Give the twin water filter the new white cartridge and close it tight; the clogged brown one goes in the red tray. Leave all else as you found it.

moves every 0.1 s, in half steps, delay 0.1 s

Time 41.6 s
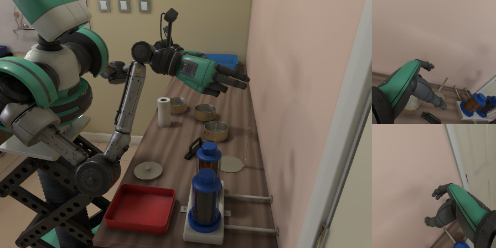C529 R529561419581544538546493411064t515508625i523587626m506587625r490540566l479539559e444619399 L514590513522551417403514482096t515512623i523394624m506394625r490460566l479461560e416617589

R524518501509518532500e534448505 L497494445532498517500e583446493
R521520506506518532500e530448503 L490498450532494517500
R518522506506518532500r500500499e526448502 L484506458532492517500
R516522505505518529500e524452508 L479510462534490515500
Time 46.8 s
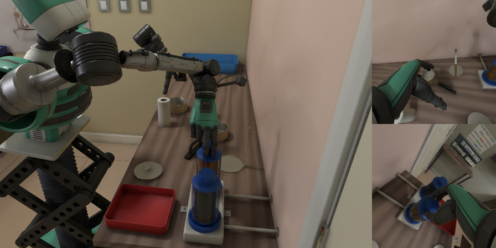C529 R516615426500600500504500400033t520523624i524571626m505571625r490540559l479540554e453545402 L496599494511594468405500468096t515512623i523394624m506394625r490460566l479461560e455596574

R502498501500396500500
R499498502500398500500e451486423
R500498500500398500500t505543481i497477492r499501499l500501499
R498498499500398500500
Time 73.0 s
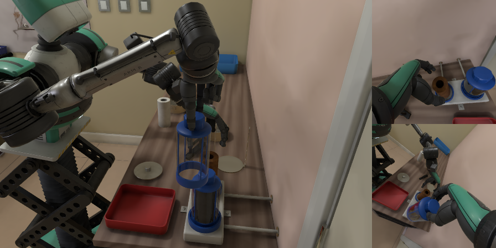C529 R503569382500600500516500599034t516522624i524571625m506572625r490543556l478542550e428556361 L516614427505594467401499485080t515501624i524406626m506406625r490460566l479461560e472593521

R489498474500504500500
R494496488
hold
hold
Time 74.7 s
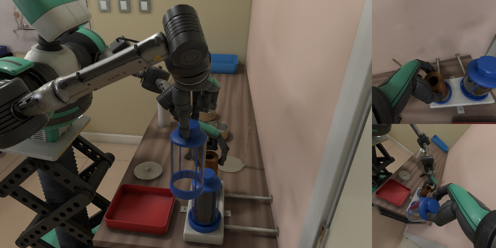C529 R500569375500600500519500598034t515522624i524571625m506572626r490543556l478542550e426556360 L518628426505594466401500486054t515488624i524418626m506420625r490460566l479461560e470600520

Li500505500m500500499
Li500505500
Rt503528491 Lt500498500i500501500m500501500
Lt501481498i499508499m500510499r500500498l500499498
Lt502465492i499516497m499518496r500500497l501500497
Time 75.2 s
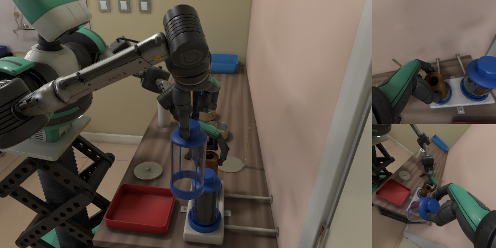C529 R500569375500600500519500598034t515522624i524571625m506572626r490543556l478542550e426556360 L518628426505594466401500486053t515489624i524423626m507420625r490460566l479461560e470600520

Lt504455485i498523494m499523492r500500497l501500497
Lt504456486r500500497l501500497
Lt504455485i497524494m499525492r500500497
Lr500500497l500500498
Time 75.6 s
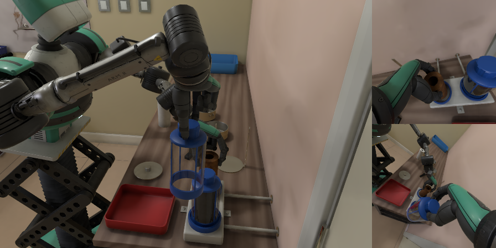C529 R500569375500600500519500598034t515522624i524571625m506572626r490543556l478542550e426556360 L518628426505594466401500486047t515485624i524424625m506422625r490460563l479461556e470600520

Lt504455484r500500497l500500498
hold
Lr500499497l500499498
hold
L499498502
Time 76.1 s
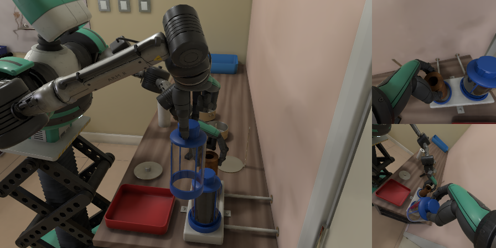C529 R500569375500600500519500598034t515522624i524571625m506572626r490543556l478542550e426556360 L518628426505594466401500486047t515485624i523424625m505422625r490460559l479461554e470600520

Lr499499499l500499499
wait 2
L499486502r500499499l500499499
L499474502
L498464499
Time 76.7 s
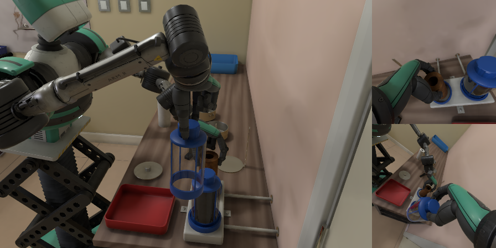C529 R500569375500600500519500598034t515522624i524571625m506572626r490543556l478542550e426556360 L518628426504594467401500486047t515485624i523424625m505422625r490458557l478459551e470600520

L497456500
L492444501e507474498
L481446498e506474495
L456470489500506500500e502488497
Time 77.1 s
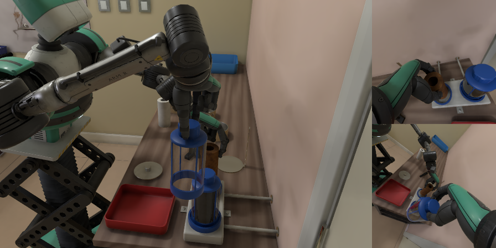C529 R500569375500600500519500598034t515522624i524571625m506572626r490543556l478542550e426555360 L518619426505594466401500486047t515485624i523424625m505422625r490458556l478458551e471596520

L429488481500514500500
L410498477502516501500
L401502475502516501500
L398504473500516500500
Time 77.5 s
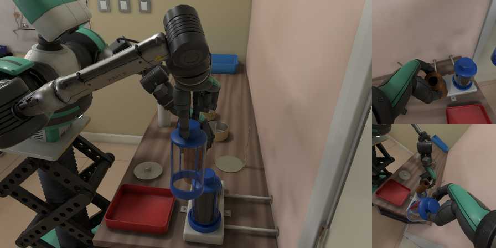C529 R500569375500600500519500598034t515522624i524571625m506572626r490543556l478542550e426555360 L504615422502594466400500494047t515485624i523424625m505422625r490458556l478458551e471595519

L399506474500516500500e494508481
L401504472500518500500e495504476
L404506475502518501500e495502474
L418518478502516501500e498492483
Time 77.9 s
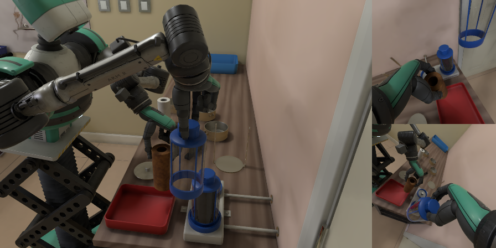C529 R500569375500600500519500598034t515522624i524571625m506572626r490543556l478542550e426556360 L484616417499594466400501504047t515485624i523424625m505422625r490458556l478458551e470598514

L438530483500514500500e500490493
L464534491499510502500e499502502
L487530498499506502500
L497516500500504500500
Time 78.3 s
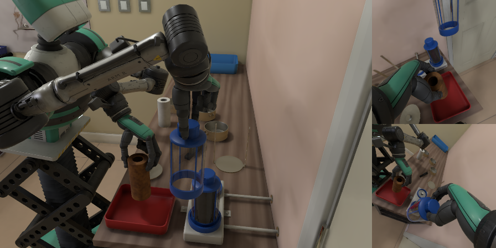C529 R500569375500600500519500598034t515522624i524571625m506572626r490543556l478542550e426556360 L468622412495594466401500516047t515485624i523424625m505422625r490458556l478458551e469597512

hold
hold
hold
L500512503
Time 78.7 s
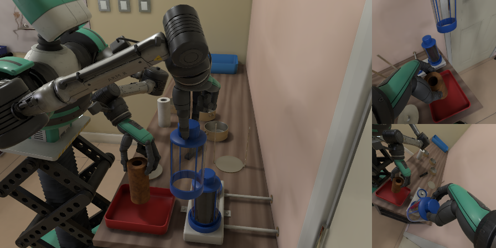C529 R500569375500600500519500598034t515522624i524571625m506572626r490543556l478542550e426555360 L468624412494594467402500518047t515485624i523424625m505422625r490458556l478458551e469598513

L500528503t503455484r500499500
L499536502
L499538502
L499532502
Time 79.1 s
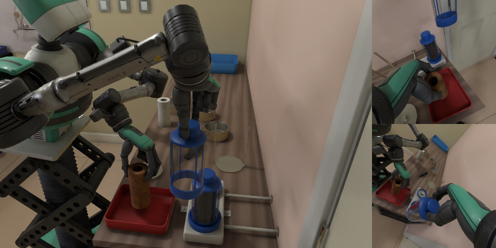C529 R500569375500600500519500598034t515522624i524571625m506572626r490543556l478542550e426555360 L468631412494594467402500518047t515485624i523424625m505422625r490457556l478458551e469601514

L500520500
L498514499
L499512502
L499506502
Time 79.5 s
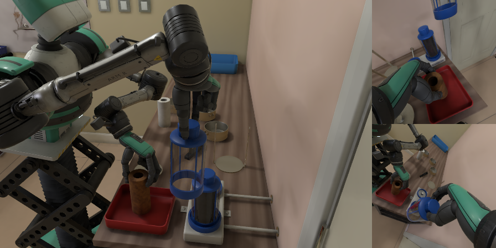C529 R500569375500600500519500598034t515522624i524571625m506572626r490543556l478542550e426555360 L468636412494594467402500518047t515485624i523424625m505422625r490457556l478458551e468603514

hold
hold
Lt500476495i499512498m501513497
Lt500501500i500501500m500501500
L500500500i500499500m500499500
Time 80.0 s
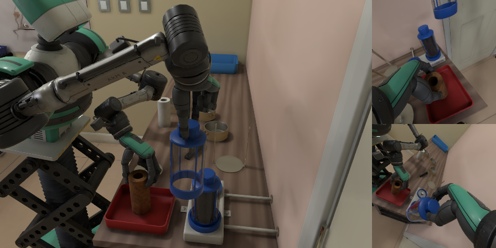C529 R500569375500600500519500598034t515522624i524571625m506572626r490543556l478542550e426555360 L468636412495594466402501518048t515486624i523424626m506422625r490457556l478458551e468604514

Lt500501500i500498500m499498500
Li500498500m500498500
L499496502t500501500i500497500m500498500
L499482502t500507500i500492500m500492500r500502503l500501503e506488499
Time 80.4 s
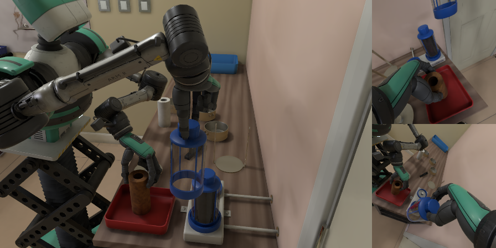C529 R500569375500600500519500598034t515522624i524571625m506572626r490543556l478542550e426555360 L468636412494594467402500518053t515489624i524422626m505419626r490457556l478458551e468604514

L500462500t500510500i500487500m500488500r500503504e508480496
L500440500t500513500i500485500m501484500r500502506l501502506e509474492
L499424504t500514500i500484500m501483500l500501503e509470492
L506420522t500514498i500486498m501486499l500500503e511470508
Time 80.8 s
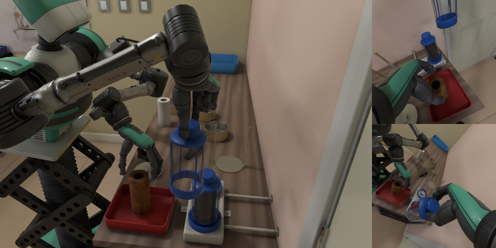C529 R500569375500600500519500598034t515522624i524571625m506572626r490543556l478542550e426556360 L468626412494594466402500518081t515501625i524406626m506404626r490460561l478460556e469600513

L515428544500504500500t500509498r500500502l500500502e515474534
L526454572500506500500m500497500r500500502e514488568
L533480593502506501500r500500502e509502597
L537494601500508503500r500500502l501500501e501508611
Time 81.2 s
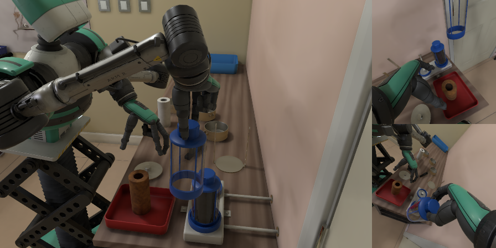C529 R500569375500600501519499598034t515522624i524571625m506572626r490543556l478542550e426556360 L472614424494594467402501520096t515512623i523399626m506393625r490460564l478460558e472595521

L536500602500508500500e492510617
L536500602500506500500e481508618
L534500604500506500500l500501501e469502617
L532500604500506500500
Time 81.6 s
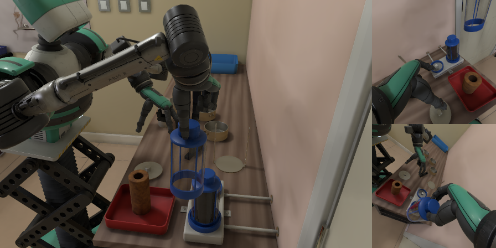C529 R500569375500600500519500598034t515522624i524571625m506572626r490543556l478542550e426556360 L479613446492594467403500525096t515512623i523399626m506393626r490460566l479460559e470597546

L530500603502506501500
L529500605502506501500
R500498500 L526502605500506500500
L523502605500506500500
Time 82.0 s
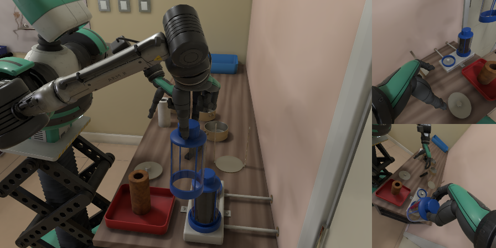C529 R500569375500600501519500598034t515522624i524571625m506572626r490543556l478542550e426556360 L486614469490594467405500530096t515512623i523399626m506393626r490460566l478461560e459596570

L519500607500508500500e410462592
L515500606500508500500e403450585
Rt503529491 L511502608502506501500
L506502608502508501500
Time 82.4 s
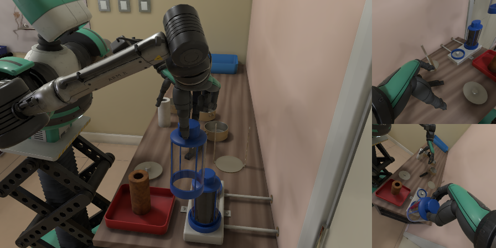C529 R500569375500600500519500598034t515522624i524571625m506572626r490543556l478542550e426556360 L489614489489594468406501535096t515512623i523399626m506393626r490460566l478461560e439588591

L501502608499508502500
L494502608499508502500
L486504608500510500500
L478504606500510500500
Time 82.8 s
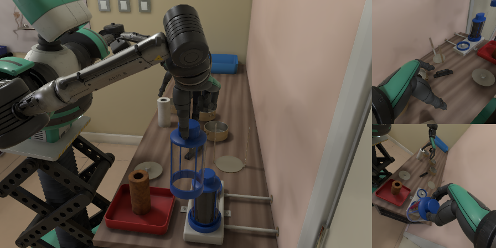C529 R500569375500600501519500598034t516522624i524571625m506572626r490543556l478542550e426556360 L489614513486594468408500540096t515512623i523399626m506393626r490460566l478461560e416574601

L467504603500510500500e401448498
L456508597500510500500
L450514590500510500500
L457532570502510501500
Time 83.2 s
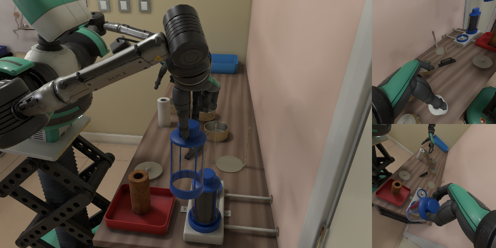C529 R500569375500600501519500598034t516522624i524571625m506572626r490543556l478542550e426556360 L480616538485594469412501547096t515512623i523399626m506393626r490460566l478461560e394562601

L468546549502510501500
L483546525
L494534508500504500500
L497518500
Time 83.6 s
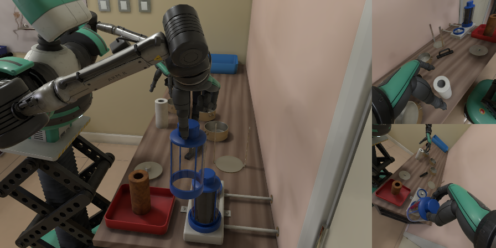C529 R500569375500600500519500598034t516522624i524571625m506572626r490543556l478542550e426556360 L474625547483594471414501552096t515512623i523399626m506393626r490460566l478461560e385560599

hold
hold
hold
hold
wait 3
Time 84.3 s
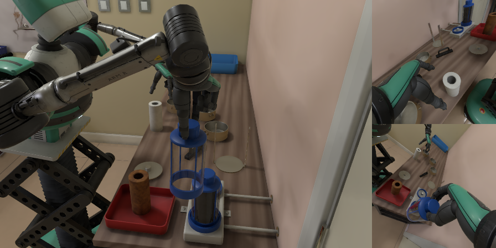C529 R500569375500600500519500598034t516522624i524571625m506572626r490543556l478542550e426556360 L474626547483594471415500552096t515512623i523398626m506393626r490460566l478461560e386561599

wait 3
L493490490
L482482477
L472486464
L468498456
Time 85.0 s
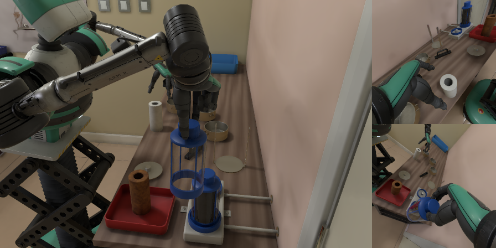C529 R500569375500600500519500598034t516522624i524571625m506572626r490543556l478542550e426556360 L472624544483594471415501552096t515512623i523398626m506393626r490460566l478461560e384560599

L473508462
L482512477
L492510491
L497504498
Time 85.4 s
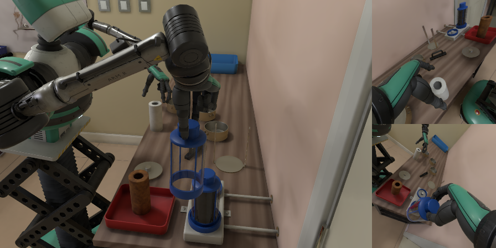C529 R500569375500600500519500598034t516522624i524571625m506572626r490543556l478542550e426556360 L467626537483594471415501552096t515512623i523398626m506393626r490460566l478461560e382558598

Rt501528491
hold
hold
hold
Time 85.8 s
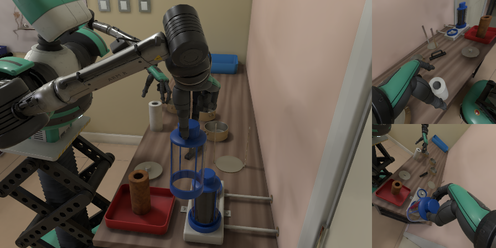C529 R500569375500600500519500598034t516522624i524571625m506572626r490543556l478542550e426556360 L467626537483594471415501552096t515512623i523398626m506393626r490460566l478461560e382558598

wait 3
L500502500t500490502i500503500m500506500
L500506500i500509500m500511500
L501510498t500491501m500511500
L500510497t500495500i501505498m500510500
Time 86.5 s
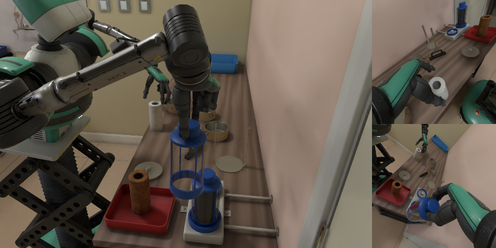C529 R500569375500600500519500598034t516522624i524571625m506572626r490543556l478542550e426556360 L467627537482594471415500553085t515504625i523406627m506402626r490460566l478461560e383558598

L498510499t500496500i501500499m500504500
L498510499t500496500i500501500m500503500
L500510500t500492501i500504501m500503500l500500499
L500510500t500499500i500501500m500501500l501500500
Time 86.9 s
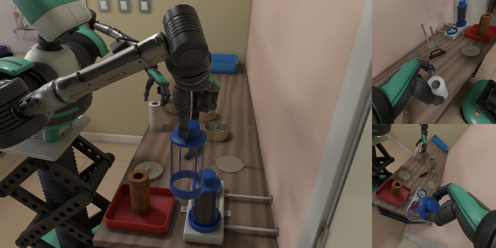C529 R500569375500600500519500598034t516522624i524571625m506572626r490543556l478542550e426556360 L467629536482594471415500553075t515498625i524408626m506408626r490460566l478461560e384558598

L500510500t500495500i500502500m500503500
L500510500t500487500i499506500m500507499r500500497l501499498
L500506500t500502500i500499500m500499500r500500501l500499500
Lr500500501l500500501
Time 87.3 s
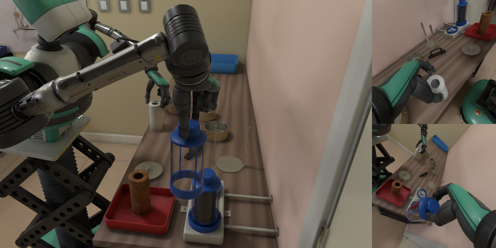C529 R500569375500600500519500598034t516522624i524571625m506572626r490543556l478542550e426556360 L467632536482594471415500553060t515489625i523414626m506414625r490460564l479461558e385558598

hold
hold
hold
L499512502t500498500i500503500m500505500
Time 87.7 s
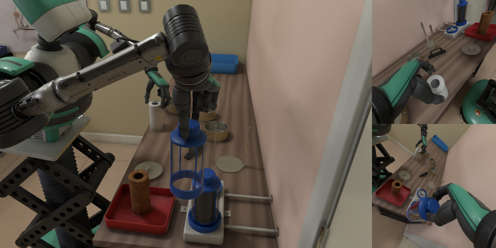C529 R500569375500600500519500598034t516522624i524571625m506572626r490543556l478542550e426556360 L467632536482594471415500553073t515497625i524409626m506409626r490460566l479461560e385558599

L499524502
L499526502i500504500m500505500
L502520501t500498500i500504500m500505500
L502512501t500498500m500505500
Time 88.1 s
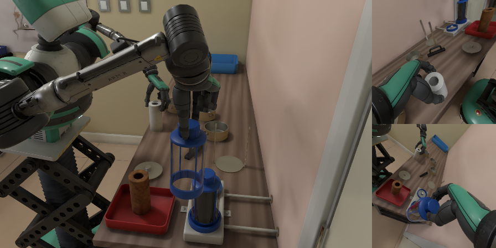C529 R500569375500600500519500598034t516522624i524571625m506572626r490543556l478542550e426556360 L467636536482594471415501553067t515495625i524413626m506414626r490460566l479461560e387559599

Li500504500m500505500
Lt500498500i500504500m500505500
Lt500497500i500504500m500505500
Li500505500m500506500
